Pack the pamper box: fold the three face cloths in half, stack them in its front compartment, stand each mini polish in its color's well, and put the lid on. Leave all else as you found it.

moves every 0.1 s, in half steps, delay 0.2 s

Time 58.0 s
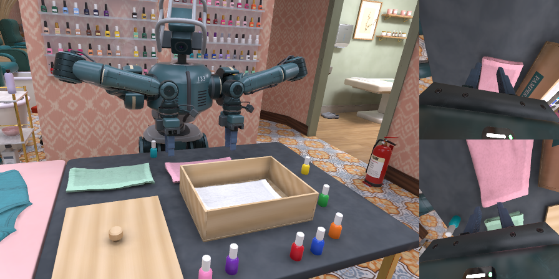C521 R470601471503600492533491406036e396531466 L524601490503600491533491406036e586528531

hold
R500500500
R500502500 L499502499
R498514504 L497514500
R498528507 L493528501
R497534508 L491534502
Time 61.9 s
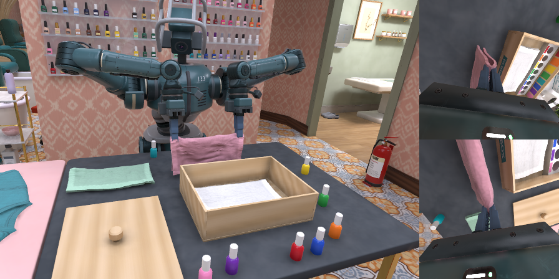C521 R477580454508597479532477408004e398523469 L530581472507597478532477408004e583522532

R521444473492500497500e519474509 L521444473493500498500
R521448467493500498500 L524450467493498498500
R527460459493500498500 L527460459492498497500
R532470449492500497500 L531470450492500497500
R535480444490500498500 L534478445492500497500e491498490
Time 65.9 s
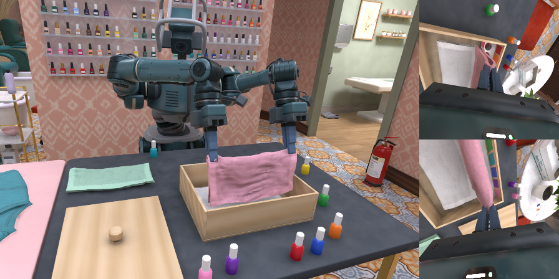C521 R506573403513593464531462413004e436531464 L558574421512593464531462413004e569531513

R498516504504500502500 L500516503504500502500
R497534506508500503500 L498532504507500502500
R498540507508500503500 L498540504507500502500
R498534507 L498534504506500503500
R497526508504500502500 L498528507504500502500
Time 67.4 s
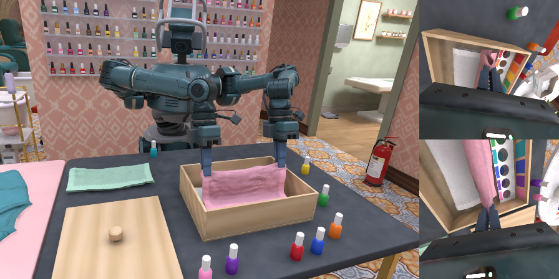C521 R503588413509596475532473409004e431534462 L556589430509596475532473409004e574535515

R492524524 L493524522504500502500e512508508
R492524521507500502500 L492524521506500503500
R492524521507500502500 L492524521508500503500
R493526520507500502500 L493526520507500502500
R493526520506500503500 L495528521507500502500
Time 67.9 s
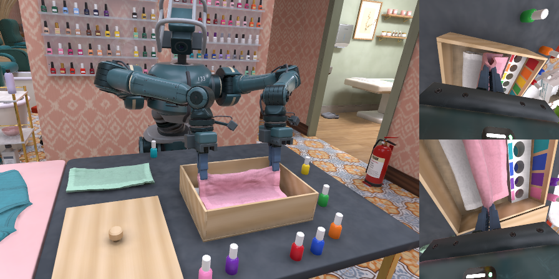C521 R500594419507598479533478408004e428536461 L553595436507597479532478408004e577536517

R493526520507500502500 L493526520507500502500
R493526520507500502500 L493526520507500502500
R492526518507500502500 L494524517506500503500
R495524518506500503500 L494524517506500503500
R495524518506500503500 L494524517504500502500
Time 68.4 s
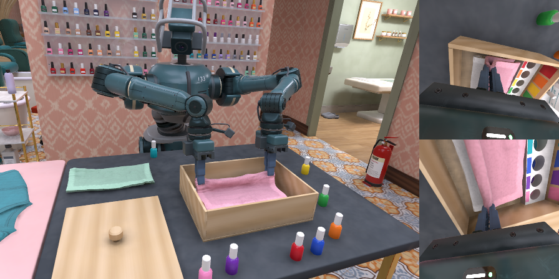C521 R499601424506599485533484407004e426538460 L552601441505599485533484407004e579538517

R494522517504500502500 L494522517504500502500
R495514510 L497514511
hold
R500500500
hold
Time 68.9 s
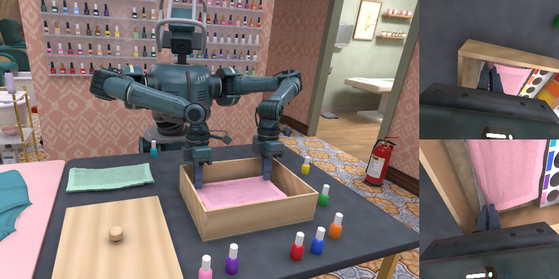C521 R497606428504599488533487406004e425541459 L550607445504599488533488406004e580540518

R500500500500500500519 L500500500500500500519
L500498500
R500498500
R500494500 L500496500
R500490500 L500492500
R500484500503500500500 L499482501503500500500
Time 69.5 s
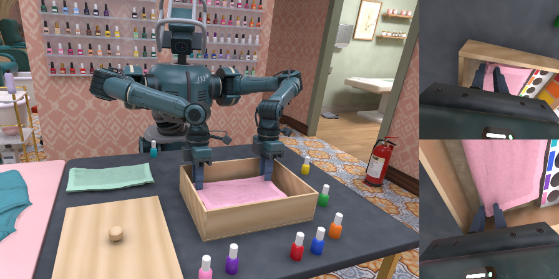C521 R497606428504599488533487406023e425541459 L550607445504599488533488406023e580540518

R499474501504500502500 L499472501504500502500
R500454503504500502500 L499454501
R500436503 L499438501503500500500
R500428500501500501500 L500428503503500500500
R500434500 L499432501
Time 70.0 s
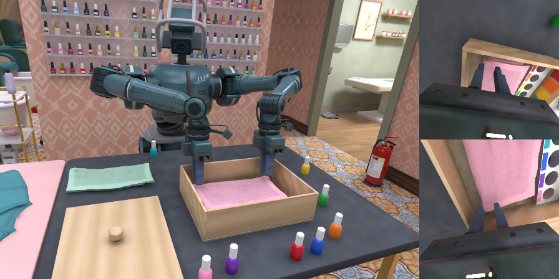C521 R497600428504599490533490406023e425538460 L550601445503599490533490406023e580538518

R501458501503500500500 L501458501501500501500
hold
hold
hold
R474496516500500500513 L474496516500500500513
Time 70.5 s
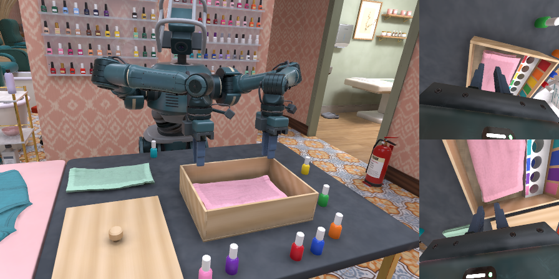C521 R497587428503600492533491406023e426533462 L550588445502600491533491406023e578533519

R445490531e436480504 L448490529
R429488538 L432486535
R427490536 L429490535
R426496532 L428498531501500499500e480480493
R421498529 L422498527
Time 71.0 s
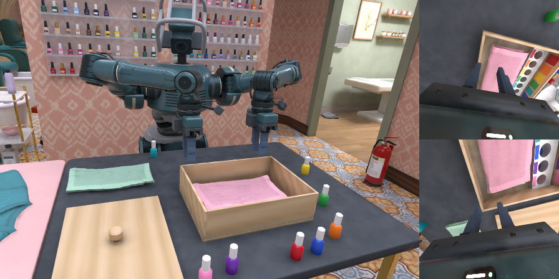C521 R488586433504600491533491406036e415530462 L541586450502600491533491406036e578531520

R417502527 L418500526
R417504524 L415502526
R417504524 L415504526
R414502524 L414504524
R414504524e423512537 L415504523
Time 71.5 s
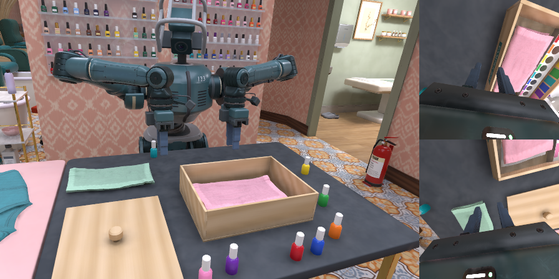C521 R467585441504600491533491406036e393531467 L521586457503600492533491406036e571527516

R416506520 L416506520
R416508517 L414508516
R414512513 L414512513
R415512510 L415514510
R416514509 L416514509e434498478
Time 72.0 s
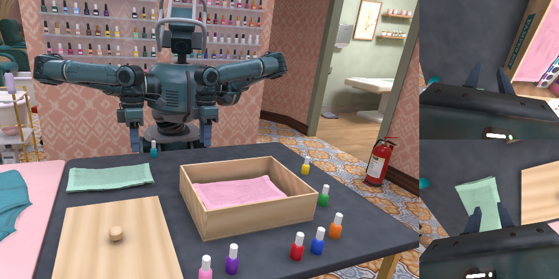C521 R445587446504600491533491406036e373536477 L499587463503600492533491406036e559525509

R416516509 L413514509
R415516507 L415516507
R415518507 L416520509
R416522509 L418522507
R419530509 L419528509
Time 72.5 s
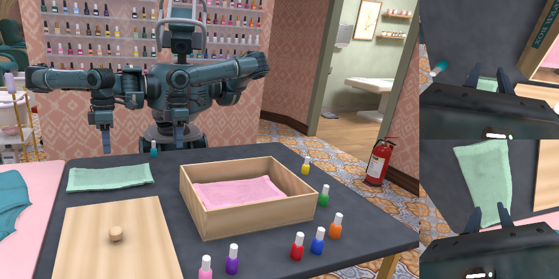C521 R423590449504600491533491406036e357546491 L476591465503600492533492406036e541525503

R422536509 L422536509
R423542508 L423544508
R430542507 L430544507
R455530504 L456530505
hold
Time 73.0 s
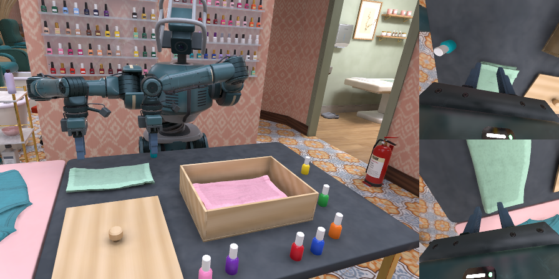C521 R402599451504600492533491406036e347558507 L456599468503600492533492406036e522531500

R500500500
hold
R500502500 L499502501
R500514500 L499512499
R497526500 L499526499
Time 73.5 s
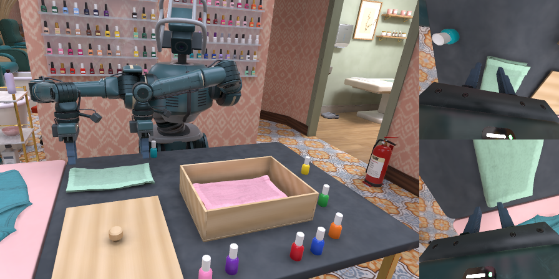C521 R396602451503600492533491406036e346560512 L450603468503600492533491406036e517533500

R496534498 L499534499
R496534498 L497534500e499528493
R497526500 L497528500e503532492
R500520500 L499522499e503524494
R501516501 L501516499e502516496
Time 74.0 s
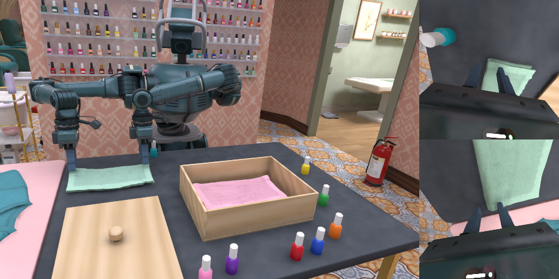C521 R396609451503600492533491406036e345561513 L449609468503600492533491406036e516537499

R501516501 L500516500e503514497
Le503512497
R500504500 L500504500
hold
hold
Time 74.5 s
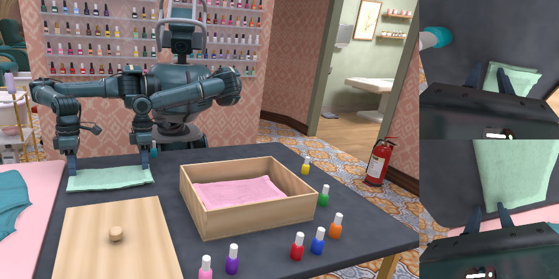C521 R396613451503600491533491406036e345561513 L449613468503600492533491406036e516542498

R503500486501500501464 L505500487500500500464
R508500473 L510500475
R508500476 L510502478
hold
hold
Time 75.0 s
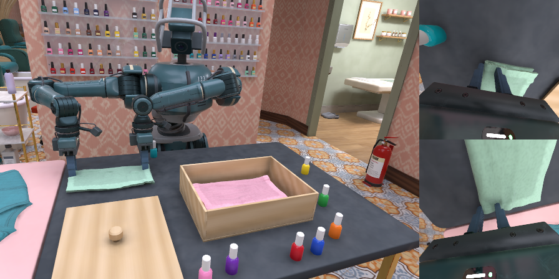C521 R397613448503600492533491406021e346560510 L450613465503600492533491406021e517543497

hold
L499502499
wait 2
R502480493497500500500 L502478493497500500500
R505458485494500497500 L505456485496500498500
R508444476493502498500 L508444479493500498500
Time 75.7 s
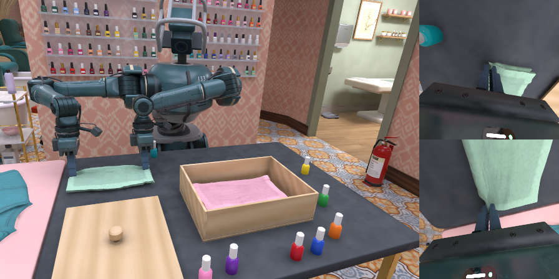C521 R397612448503600492533491406005e347559509 L451613465503600492533491406004e517543497

R510442475493502498500 L508442479493500498500
R514442474493500498500 L511442476492500497500
R515440472492500497500 L514440474492500497500
R516440470492500497500 L517440471492500497500
R518442470492500497500 L518440470493500498500
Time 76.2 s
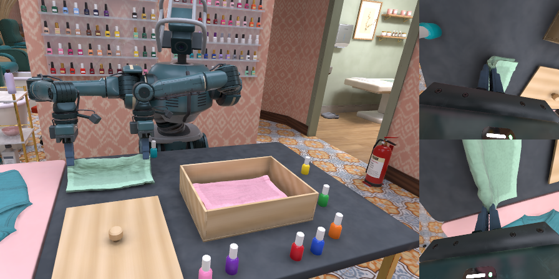C521 R399599442505599486533486407005e348557506 L453600460504599486533485407004e517536499

R523442471492500497500 L523442471493500498500
R525440474493500498500e517470474 L527440473492500497500
R534440478493500498500e518464473 L534440478492500497500
R539438481492500497500e521460473 L540440482493500495500
R546440485492500497500e524466470 L546442485494500497500
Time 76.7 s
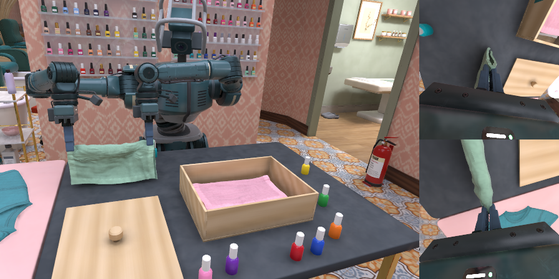C521 R405584435507598480533478408005e351551499 L458584452507598479532478408004e519529501

R550440487e526466469 L549440488493500498500
R554446488494500497500e530464467 L553446490493500498500
R559450490493500498500e531460472 L557450491494500497500
R564460493493500498500 L564460493496500498500
R570470496496500498500 L570470496496500498500
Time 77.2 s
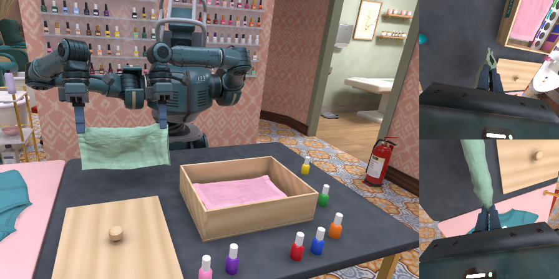C521 R417568431509596474532473409005e358541491 L470569448509596473532472409004e528521504

R574480498497500497500 L575480496496498498500
R577484498496500498500 L577484498
R579486498496500498500 L579486498496500498500
R581486500496500498500 L579486498
R581486497496500498500e554466473 L581486497496500498500
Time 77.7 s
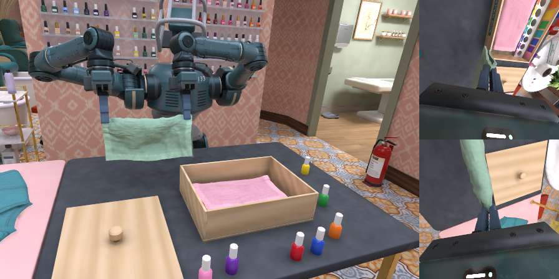C521 R435561430510595470532469410005e368532483 L488561447510595470532469411004e543518508

R580488492496500498500e558466474 L581488494
R580492487496500498500 L580492487497500497500
R580496481496500498500 L580496481497500497500
R580498475494500497500 L580498475496500498500
R581496473 L582498471496500498500e539508519
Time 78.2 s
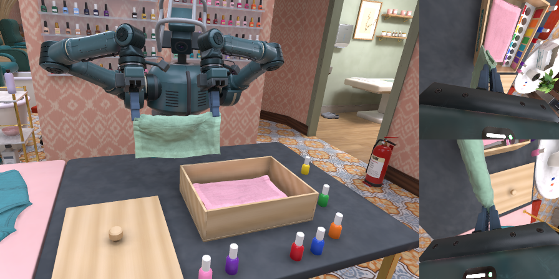C521 R456558428511594468531466411005e383524475 L509558446511594468531466411004e558518513

R582498471496500498500 L582498471496500498500e533506519
R581498470496500498500 L579496471496500498500
R578500470496500498500 L578498470496500498500
R574498468494500497500 L575500470496500498500
R568500468 L568502468496500498500
